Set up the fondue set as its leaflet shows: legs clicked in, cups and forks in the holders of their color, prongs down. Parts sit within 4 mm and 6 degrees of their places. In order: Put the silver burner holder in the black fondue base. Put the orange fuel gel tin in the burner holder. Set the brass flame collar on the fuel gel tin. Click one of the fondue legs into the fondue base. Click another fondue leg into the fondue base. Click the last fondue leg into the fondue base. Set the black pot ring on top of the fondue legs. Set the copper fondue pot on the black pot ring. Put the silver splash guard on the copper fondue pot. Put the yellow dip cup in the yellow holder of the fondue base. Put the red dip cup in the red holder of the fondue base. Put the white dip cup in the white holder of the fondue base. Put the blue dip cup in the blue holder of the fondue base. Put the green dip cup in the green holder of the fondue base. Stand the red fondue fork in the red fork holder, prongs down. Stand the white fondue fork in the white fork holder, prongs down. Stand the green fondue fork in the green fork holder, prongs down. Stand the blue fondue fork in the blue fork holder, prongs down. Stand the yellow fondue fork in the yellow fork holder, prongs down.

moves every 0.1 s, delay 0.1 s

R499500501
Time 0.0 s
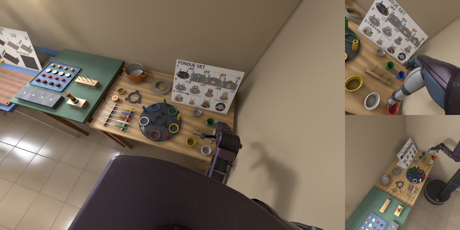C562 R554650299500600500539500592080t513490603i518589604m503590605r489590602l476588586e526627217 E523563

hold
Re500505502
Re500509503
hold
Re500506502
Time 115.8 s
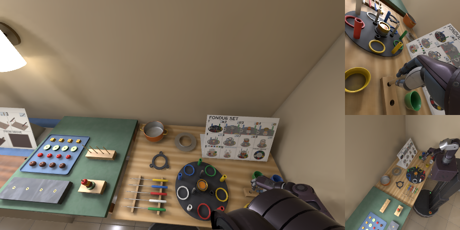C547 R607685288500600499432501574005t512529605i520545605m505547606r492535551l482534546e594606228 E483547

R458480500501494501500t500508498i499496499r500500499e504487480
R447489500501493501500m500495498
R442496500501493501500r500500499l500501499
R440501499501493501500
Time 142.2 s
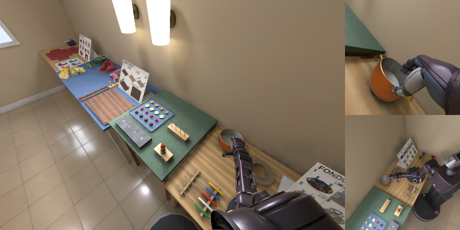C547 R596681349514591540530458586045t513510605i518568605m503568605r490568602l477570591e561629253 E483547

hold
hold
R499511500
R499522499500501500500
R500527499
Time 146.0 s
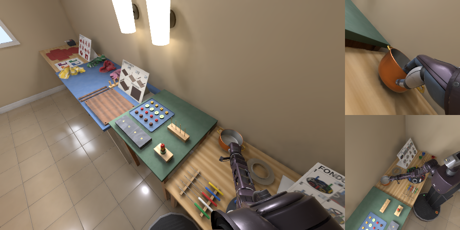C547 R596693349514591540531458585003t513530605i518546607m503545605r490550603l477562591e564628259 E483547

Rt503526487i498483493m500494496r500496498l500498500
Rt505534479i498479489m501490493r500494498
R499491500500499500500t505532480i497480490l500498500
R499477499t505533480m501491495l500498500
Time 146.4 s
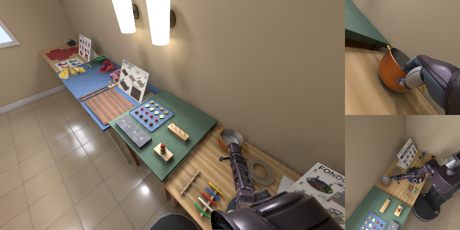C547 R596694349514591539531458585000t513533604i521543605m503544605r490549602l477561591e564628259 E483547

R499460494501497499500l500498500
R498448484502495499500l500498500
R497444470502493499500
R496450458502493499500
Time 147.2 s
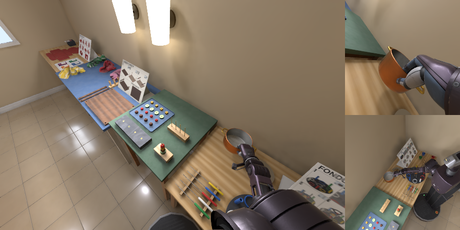C547 R594666328509591540519459589000t513533604i518544605m504544604r489548602l476559592e569624226 E483547

R494477442502493500500e520459443
R494479441502493500500e522450446
R495482445502493500500e525445454
R495486450501494500500
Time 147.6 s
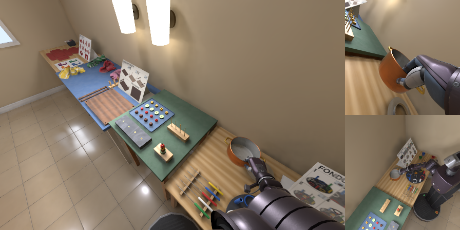C547 R592658306505591541511458590000t513533604i518544605m504544604r490547602l477558592e576610204 E483547

R496491461501495500500
R497497473501496500500
R498500485
R498501494
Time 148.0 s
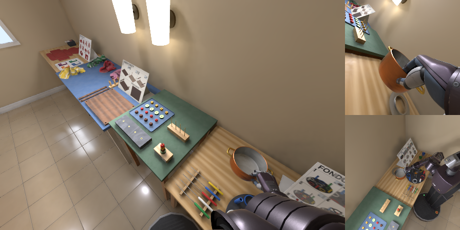C547 R590654292503591542505458591000t513533604i518544605m504544604r490547602l477558592e582592193 E483547

hold
hold
R498498500502500500500
B500500499
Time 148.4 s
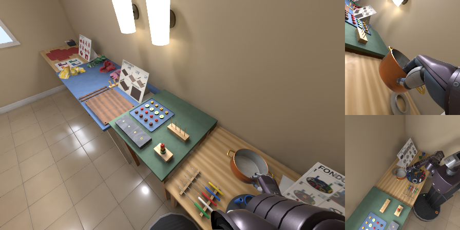C547 R590655289502591541504459591000t513533604i518544605m504544604r490547602l477558592e583591193 E483547

B498498491
B494495475
B489491457
B485488443
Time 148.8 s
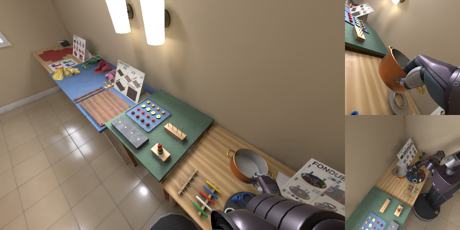C547 R590654288502591542504458591000t513533604i518544605m504544604r490547602l477558592e585590192 E483547

R501499497502500500500 B483487434
B482487432
B483487433
B486488443
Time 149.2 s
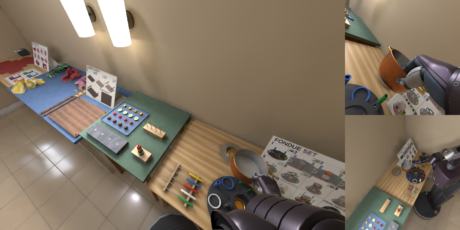C547 R590655289501591542504458591000t513533604i518544605m504544604r490547601l477558592e583590195 E483547

R497497502t506533481i498481491r500498499l499499500 B490491457
B494495475
hold
Rm500493496l500498500
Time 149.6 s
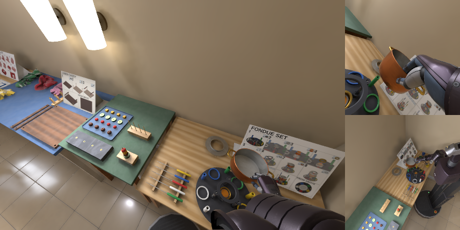C547 R590655289501591542504458590000t513533604i518544606m504543604r490547601l477557592e583591194 E483547

hold
hold
hold
hold
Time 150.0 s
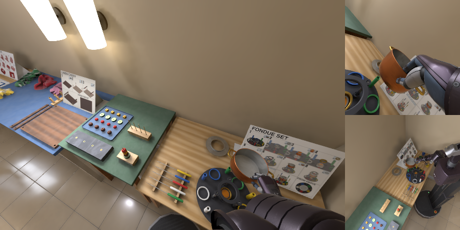C547 R590655289502591542504458591000t513533604i518544605m505543604r490547601l477556592e584590193 E483547

hold
hold
hold
hold
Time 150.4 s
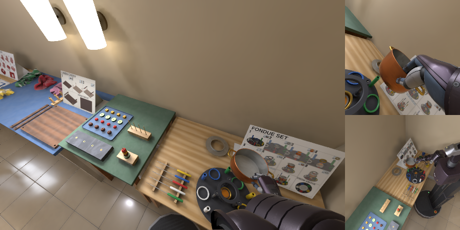C547 R590655289502591542504458591000t513533604i518544605m505543604r490547601l477556592e584590193 E483547

Rr500498500l501498500
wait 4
Rr500497499
hold
R495498497502498500500e503494499
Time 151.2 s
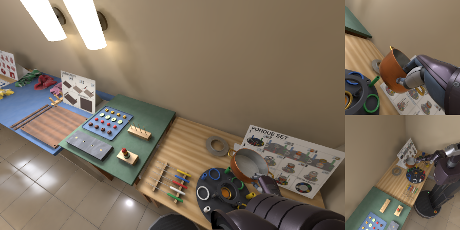C547 R590655289502591542504458591000t514533604i518544605m505543604r490547602l477555592e584590193 E483547

R491500490502496500500e491501493
R487501484501494500500e483504489
R484503480501492500500e474508484
R480506474500490500500e469508481
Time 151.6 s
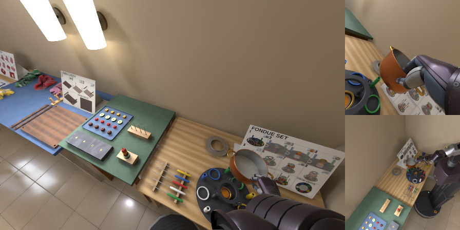C547 R589654288501590544502456590000t514533604i518544605m505543604r489546602l477555592e583589192 E483547

R479508470498489500500e468507481
R481507473499491500500t504533481m499492496r501497499l500498500e473505485
R485502481501492500500e480503490
R486503482502492500500e479504491
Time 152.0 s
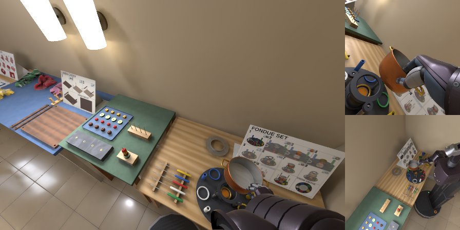C547 R582657278495590543490457590000t514533604i518544606m505543604r489546602l477555592e574591186 E483547

R485503482501492500500t504533480m500494496l500498500e479504491
R486504482502493500500e481504493
R487508484502494499500m501495497e484506496
R489512488502495500500e487508499
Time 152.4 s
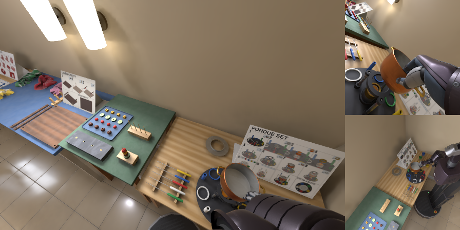C547 R577658272491590543482456588000t514533604i518544606m503543604r490545602l477553592e566592182 E483547

R493514493501497500500e490512503
R496511497501498500500e493511504
R498506500l500497499e496507503
Re498503501
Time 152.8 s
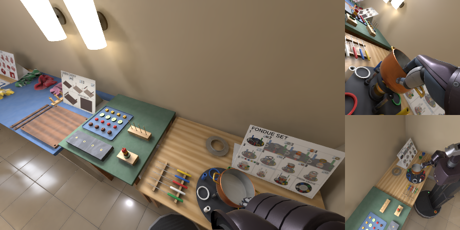C547 R574663267489590543477456587000t514533604i518544606m504543604r490545602l477553592e563595183 E483547

hold
hold
hold
Rt503533481i498480490m500494497l501499500
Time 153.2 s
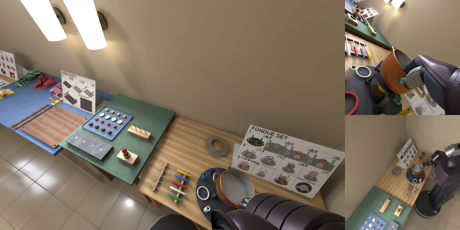C547 R574665267489590543476456587000t514533604i518544606m504543604r490545602l477552591e563595183 E483547

R499498501
hold
R499498501
R499498501
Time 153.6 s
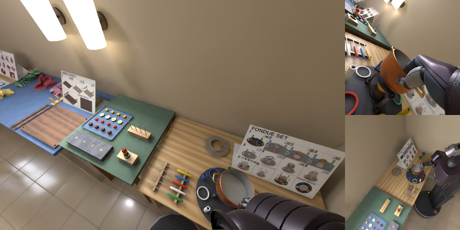C547 R574665267489590543476456587000t514533604i518544606m503543605r490545602l478552592e563595183 E483547

hold
hold
R498500501500499498500e501501501
R498503502498498495500e503500502
R497506502498498495500t502533481m500495497
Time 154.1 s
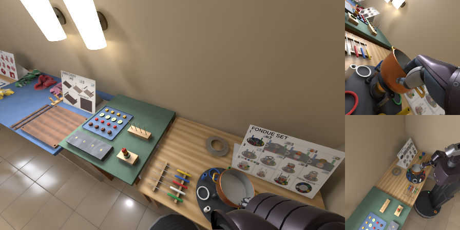C547 R574665268490590542475457587000t514533604i518544606m503543605r490545602l478552592e563595183 E483547

R497507502499499496500
R498508501500499498500
R498507501
hold
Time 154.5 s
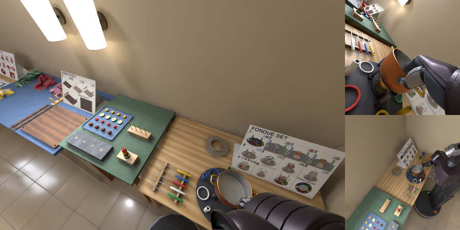C547 R574669268494592539471461587000t513533604i518544606m503543604r490545602l478552592e565596184 E483547

hold
R499499501
hold
hold
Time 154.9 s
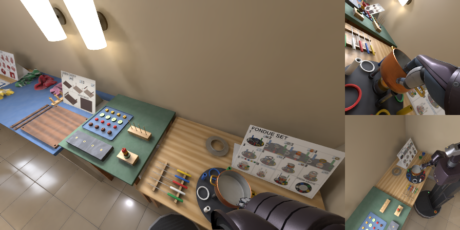C547 R574670268493592539471461587000t513533604i518544605m503543604r490545602l478552592e564597185 E483547

R499500501500500499500t500518493i499490496m501498499r500499500l500499500
Rt499500500i500499500m500499500r500499500l500499500
Rt500498500i500502500m500502500r500502500l500502500
R499500500t500496500i500504500m499504500r500505500l500503500
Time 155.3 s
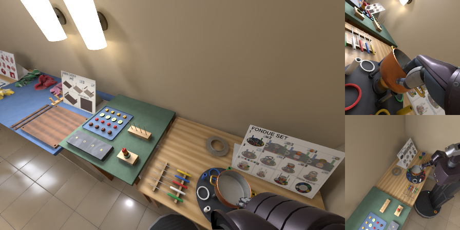C547 R574670268494592538471462588000t513532605i518544606m503543605r490545602l478553592e565597185 E483547

Rt500491499i500513500m500512500r500510500l499510500
Rt499479499i500521499m500521500r500517500l500518500
Rt499484500m499517500r500513500l500514500
Rt499490500i499510499m501511500r500510500l500506499
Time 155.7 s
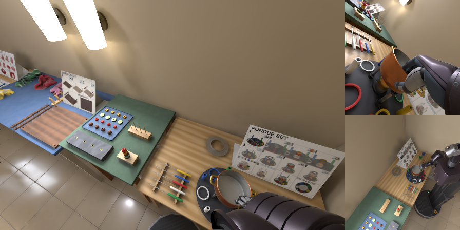C547 R574670268494592539471461587028t513518604i518560606m502558605r490558602l478566593e565597185 E483547

Rr500506500
hold
hold
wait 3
R498495501
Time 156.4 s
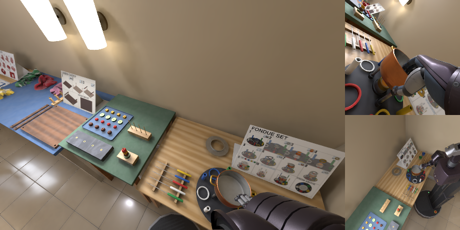C547 R574670268494592539471461587040t512513604i517566605m503565605r490566602l478568591e564597185 E483547

R498487501
R499480500
R499478500e501487492
R499480501e494493493
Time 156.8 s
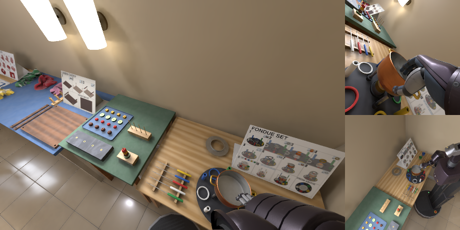C547 R574665268494592539471461587040t512513604i517566605m503565605r490566602l478568591e566594183 E483547

R499485501e490498494
R498491500e492500496
R499496500e495501498
Re499500500
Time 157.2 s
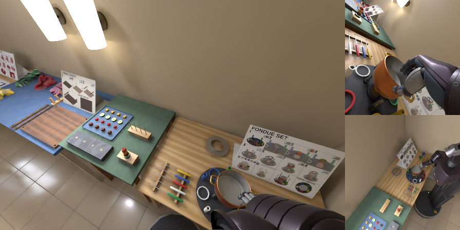C547 R574659268494592539471461587040t512513604i517566605m503565605r490566602l478568591e564592181 E483547

hold
R498500501499500500500
hold
hold
